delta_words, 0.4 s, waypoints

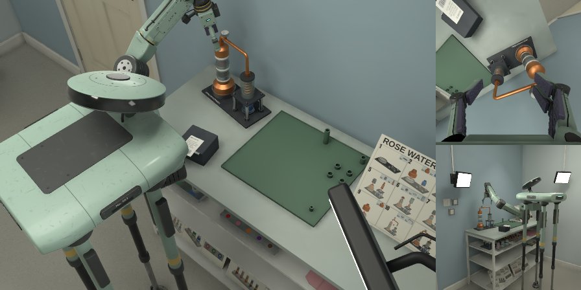R -83 1081 1480, 19 98 6, -21 -1 98, 95. Base. Camera 1442, -5 75 66, 100 7 0

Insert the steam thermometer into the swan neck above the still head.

R left 26 down 5 near 73 tipnear 1 open 25 B500500500
